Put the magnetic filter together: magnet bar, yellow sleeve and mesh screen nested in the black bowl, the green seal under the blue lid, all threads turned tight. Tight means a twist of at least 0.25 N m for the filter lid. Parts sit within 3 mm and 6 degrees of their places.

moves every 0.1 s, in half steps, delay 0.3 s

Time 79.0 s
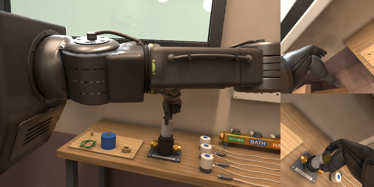C512 R528564438501600500525499597036t512513604i520561605m505561605r491535547l482535543e556505349 L406531467500600500485500401081t513510603i518411604m503410605r489410602l476412586e334481410

R499536498
R497528499
hold
R499508498
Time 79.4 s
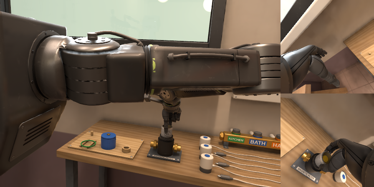C512 R528571438501600501525499597036t512513604i520561605m505561605r491535547l482535543e556506350 L406531467500600500485500401081t513510603i518411604m503410605r489410602l476412586e334481410

hold
hold
hold
Rt501505500i500498500m500497500
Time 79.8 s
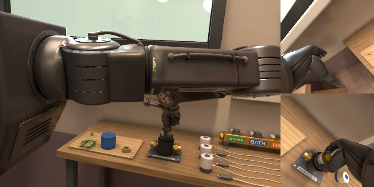C512 R528574438501600501525499597036t512513604i520561605m505561605r491535547l482535543e556507351 L406531467500600500485500401081t513510603i518411604m503410605r489410602l476412586e334481410

R499496498t501500500i500499500m500499500
R499494498t500499500i500501500m500501500
R499492498t500499500i500502500m500502500
R497484499t500498500i500503500m500503500
R497474497t500497500i500503500m500503500
R497458497t500493500i500510500m500510500r500500502l500500501
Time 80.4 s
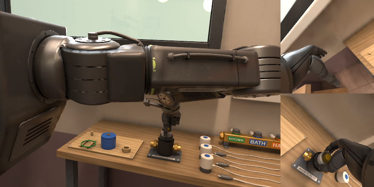C512 R528573438501600501525499597039t513511604i520562605m505562605r491535547l482535543e556507350 L406531467500600500485500401081t513510603i518411604m503410605r489410602l476412586e334481410

R493446499t500488500i500514500m500514500r500499503l501498503
R471446500500494500500i500514500m500514500r500499506l500498504
R446454503500486500500t500494500l500499502
R421470505498474501500r500500504l500500501e493480532
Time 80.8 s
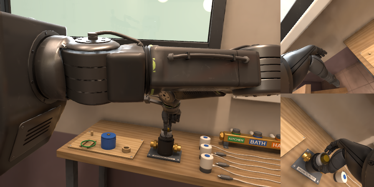C512 R528569438501600501525499597051t513506605i520570606m505570606r491535548l482535544e556506349 L406531467500600500485500401081t513510603i518411604m503410605r489410602l476412586e334481410

R406482506498462501500l501500501e489480543
R400492506498454501500e488482545
R397496505498450501500r500500501l500500501e484484551
R397498505499450503500l500500501
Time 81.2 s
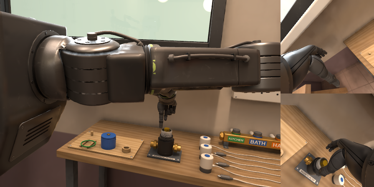C512 R520563439501600501517499599071t513497605i520581606m505581606r491534554l482533547e555503353 L406531467500600500485500401081t513510603i518411604m503410605r489410602l476412586e334481410

R397498505499450503500l500500501
R397500505499450503500l500500501
R397500505499450503500l500500501
R395498506499450503500l501500501e468484565
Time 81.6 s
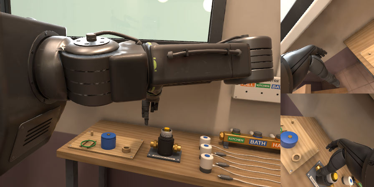C512 R504562440500600500490500600071t513497605i520581605m505581606r491534555l482533548e553501361 L406531467500600500485500401081t513510603i518411604m503410605r489410602l476412586e334481410

R397498505499450503500l501500501
R397498505499448503500
R397498505499448503500
R397498505501450502500
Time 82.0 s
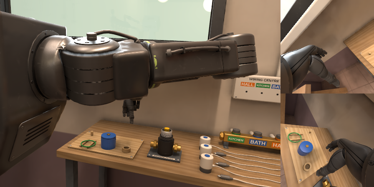C512 R487562441499600499463501593071t513497605i520581605m505581606r491534555l482533549e548499371 L406531467500600500485500401081t513510603i518411604m503410605r489410602l476412586e334481410

R397498505499450503500
R397500505499450503500e444496570
R400504506499450503500e444498565
R414522504499450503500
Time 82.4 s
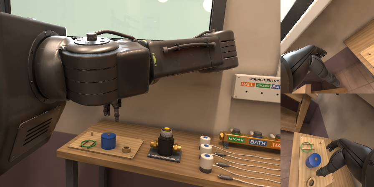C512 R471562442499600498439501579071t513497605i520581605m505581606r491534555l482533550e541498381 L406531467500600500485500401081t513510603i518411604m503410605r489410602l476412586e334481410

R433546502499450503500
R458572499499454503500
R478586499502458504500
R493588499501472502500
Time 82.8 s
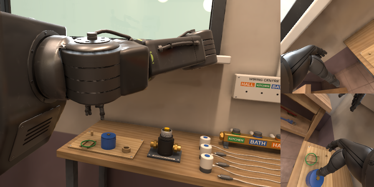C512 R456564443499600497419501559071t513497605i520581605m505581606r491534555l482533550e533499391 L406531467500600500485500401081t513510603i518411604m503410605r489410602l476412586e334481410

R499580498
R501564497e490538507
R501548497e490526507
R501530497e492512506
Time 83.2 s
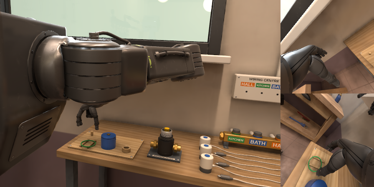C512 R452577444498600496409500541071t513497605i520581605m505581606r491534555l482533550e530510395 L406531467500600500485500401081t513510603i518411604m503410605r489410602l476412586e334481410

R501516497
hold
hold
hold
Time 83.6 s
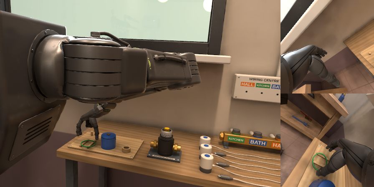C512 R452585444499600496408500540071t513497605i520581605m505581606r491534555l482533550e528513396 L406531467500600500485500401081t513510603i518411604m503410605r489410602l476412586e334481410

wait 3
R502498499
hold
hold
R501500497
hold
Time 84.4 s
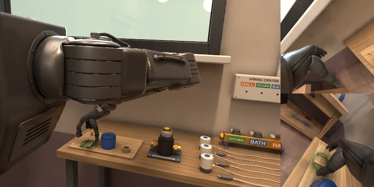C512 R452585444499600496408500540071t513497605i520581605m505581606r491534555l482533550e528513396 L406531467500600500485500401081t513510603i518411604m503410605r489410602l476412586e334481410

hold
R501516497t500505500i499496500m500496500
R501530497
R501538497t500504500i500496500m500496500
R501534497t500504500i500496500m500495500
R499524498t500504500i500496500m500495500
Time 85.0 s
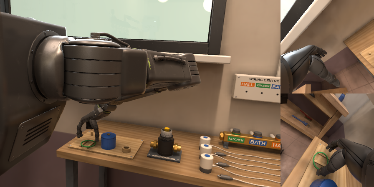C512 R452587444499600496408500540064t513501605i520578605m505578606r491534555l482533550e528514396 L406531467500600500485500401081t513510603i518411604m503410605r489410602l476412586e334481410

R499512498t500504500i500496500m500495500
Rt500504500i500496500m500498500
Rt500499500i500496500m500500499
Rt500503500i500499500m500498499
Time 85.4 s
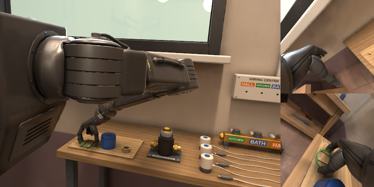C512 R452592444499600496408500540056t513505605i520573605m505573606r491534555l482533550e527517396 L406531467500600500485500401081t513510603i518411604m503410605r489410602l476412586e334481410

Rt500508500i500498500m500496499r500500498l500500498
hold
Rt500508500i500497500m500495500r500500497
Ri499496500l501500498
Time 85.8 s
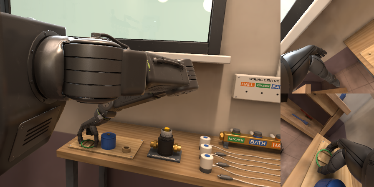C512 R452592444499600496408500540055t513505605i520572605m505573605r491534555l482533549e527517396 L406531467500600500485500401081t513510603i518411604m503410605r489410602l476412586e334481410

Rr500500498
Rr500500498l501501498
hold
R501496497r500500498l500500498
R501488497
R502478499
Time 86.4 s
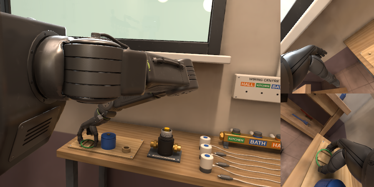C512 R452592444499600496408500540053t513506605i520572605m505572605r492534551l483534546e527517396 L406531467500600500485500401081t513510603i518411604m503410605r489410602l476412586e334481410

R502468499t500506500i500496500m500494500r500501499l500501499
R501454497t500506500i500496500m500494500r500501499
R499444498t500506499i500495499m500495499r500501499
R499454498t499500500i501499500m500499500r500499506l500499506
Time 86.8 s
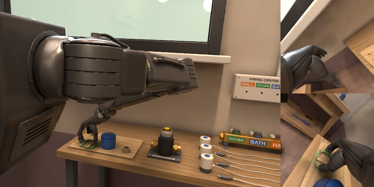C512 R452589444499600496408500540042t513513605i519568605m505568605r492534549l482534544e528515396 L406531467500600500485500401081t513510603i518411604m503410605r489410602l476412586e334481410

R499472498t500503500i501496500m500496500r500499507
Rt500503500i500496500e500494500
Rt500504500i500495500m500496500
Rt500504500i500495500m500496500
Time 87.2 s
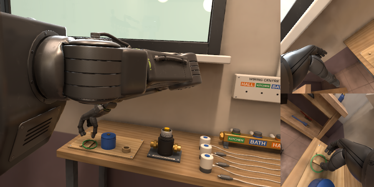C512 R452582444499600496408500540034t513517604i520564605m505563605r492534554l482533548e529512395 L406531467500600500485500401081t513510603i518411604m503410605r489410602l476412586e334481410

Rt500504500i500496500m500496500
Rt500504500i500495500m500496500
Rt500504500i500496500m500496500
Rt500504500i500496500m500496500
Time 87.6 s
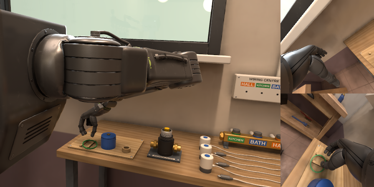C512 R452582444499600496408500540023t513522604i520558605m505558605r492534556l482533550e529511395 L406531467500600500485500401081t513510603i518411604m503410605r489410602l476412586e334481410

Rt500504500i500495500m500496500
Rt500504500i500495500m500496500
Rt500504500i500495500m500496500
Rt500504500i500495500m500496500
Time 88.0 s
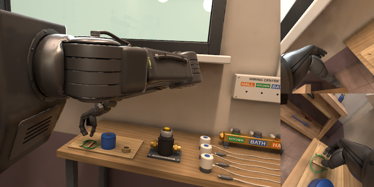C512 R452582444499600496408500540013t513527604i520552605m505553605r492534556l482533550e529512395 L406531467500600500485500401081t513510603i518411604m503410605r489410602l476412586e334481410

Rt500504500i500495500m500496500
Rt500504500i500495500m500496500
R501498497500494500500t499494500i500506500m500505500
R501498497503480501500t499487500i500513500m500512500
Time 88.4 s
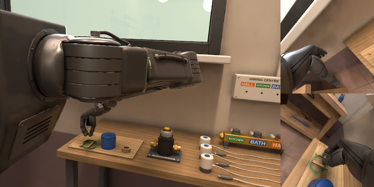C512 R452582444499600496408500540003t513532605i520546605m505548605r492534556l482533550e529512395 L406531467500600500485500401081t513510603i518411604m503410605r489410602l476412586e334481410

R501498497505466502500t500483500i500517500m500516500
R501498497505456502500t500482500i500519500m500517500
R501498497507452501500t500482500i500519500m500517500
R501498497505450502500t500484500i500516500m500515500
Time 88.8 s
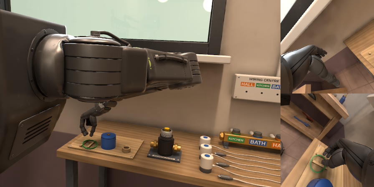C512 R452582444499600497405500532023t512522605i520556606m505558605r492534556l482533550e529513395 L406531467500600500485500401081t513510603i518411604m503410605r489410602l476412586e334481410

R503500497508450503500
R503498497506450504500
R503498497507450501500e478516514
R501498497505450502500
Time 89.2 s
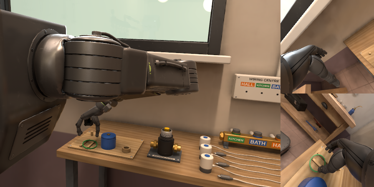C512 R452582444498600500400498506062t512502605i520577606m505577605r492534556l482533550e528518395 L406531467500600500485500401081t513510603i518411604m503410605r489410602l476412586e334481410

R501500497507452501500
R501500497507452501500
R503502497507452501500
R503506497505450502500
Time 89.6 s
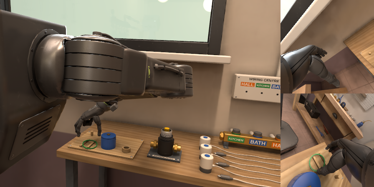C512 R453582443496600503402497478065t513500605i520578606m505578605r492534556l482533550e525521397 L406531467500600500485500401081t513510603i518411604m503410605r489410602l476412586e334481410

R503508497505450502500e467508519
R503510497505450502500e465506520
R503512497507450501500e465500520
R503512497507450501500e463496521
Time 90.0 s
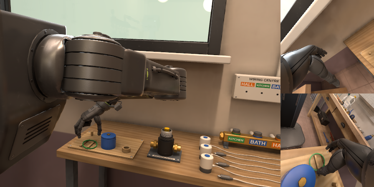C512 R453583443494600505412497453065t513500605i520578606m505578605r492534556l482533550e521523399 L406531467500600500485500401081t513510603i518411604m503410605r489410602l476412586e334481410

R504512498507454501500e463492521
R502510499505462502500e467488519
R502510499504472500500e474492514
R501508497e480490514
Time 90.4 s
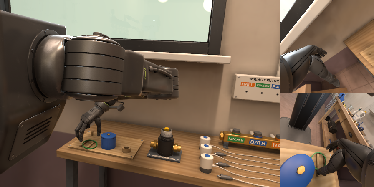C512 R453585443492599507428499431065t513500605i520578606m505578605r492534556l482533550e516522402 L406531467500600500485500401081t513510603i518411604m503410605r489410602l476412586e334481410

R501504497502492499500e488490508
R501502497 L501498497
hold
hold
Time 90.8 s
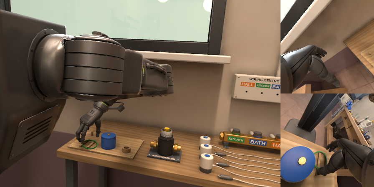C512 R453586443491599508437500422065t513500605i520578606m505578605r492534556l482533550e513520404 L406531467500600500485500401081t513510603i518411604m503410605r489410602l476412586e334481410

hold
R501514497502500499500e490500507
R501528497502498499500e485500507
R501534497504498498500
R502530499
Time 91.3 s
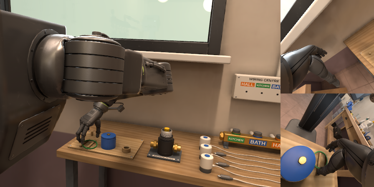C512 R453587443491599508438500422065t513500605i520578606m505578605r492534556l482533550e512520405 L406531467500600500485500401081t513510603i518411604m503410605r489410602l476412586e334481410

R501518497
R501508497
hold
hold
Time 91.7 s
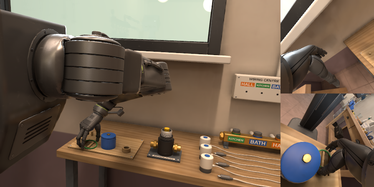C512 R454592443491599509438502421065t513500605i520578606m505578605r492534556l482533550e511520405 L406531467500600500485500401081t513510603i518411604m503410605r489410602l476412586e334481410

hold
Rt500503500i500497500m500495500
hold
Rt500503500i500497500m500495500
Rt500503500i500497500m500495500
Rt500503500i500497500m500495500
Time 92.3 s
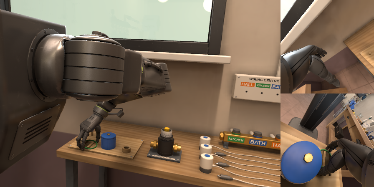C512 R454592443491599509438502421062t513502605i520576606m505575605r492534556l482533550e511521405 L406531467500600500485500401081t513510603i518411604m503410605r489410602l476412586e334481410

Rt500499500i500497500m501500500
Ri500496500m500501500
Rm500501500
Rt500499500i500496500
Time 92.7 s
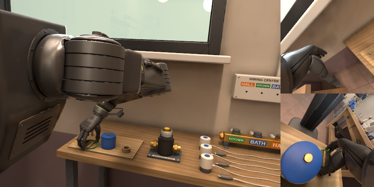C512 R454592443491599509438502421056t513504605i520573606m505571605r492534556l482533550e511521405 L406531467500600500485500401081t513510603i518411604m503410605r489410602l476412586e334481410

Rt500502500i499500500m500499500
Rt500507500i499499499m500496499r500500498l501500499
Rt500508500i499498499l501500498
Rt500508500i500496500m500496500r500500497
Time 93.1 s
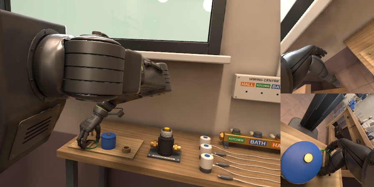C512 R454592443491599509438502421057t513502605i520571606m505572605r492534556l482533550e511521405 L406531467500600500485500401081t513510603i518411604m503410605r489410602l476412586e334481410

Ri500495500m500496500l500500498
Rm500495500r500500498l500500498
Rr500500498l500500498
Rr500500498l500500498
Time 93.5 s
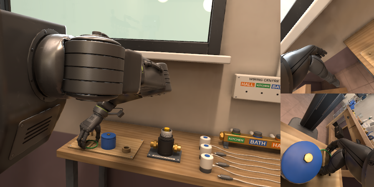C512 R454592443491599509438502421054t513504605i520571605m505571605r492534553l483533548e511521405 L406531467500600500485500401081t513510603i518411604m503410605r489410602l476412586e334481410

hold
Rt500508500r500501498l500501499
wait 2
R501496497
R501492497r500501499l500501499
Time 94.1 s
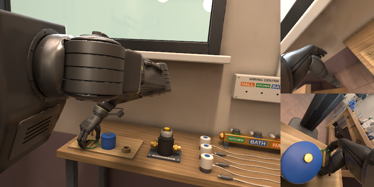C512 R454592443491599509438502421054t513504605i520571605m505570605r492534549l482534545e511521405 L406531467500600500485500401081t513510603i518411604m503410605r489410602l476412586e334481410

R503484497
R502478495
R502474495
R501470497
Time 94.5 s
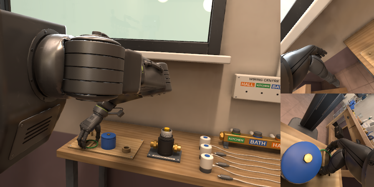C512 R454592443491599509438502421054t513504605i520570605m505570605r492535548l482535544e511520405 L406531467500600500485500401081t513510603i518411604m503410605r489410602l476412586e334481410

R501462497
R501450497e505470502
R501436497500504500500
R501422497498510501500
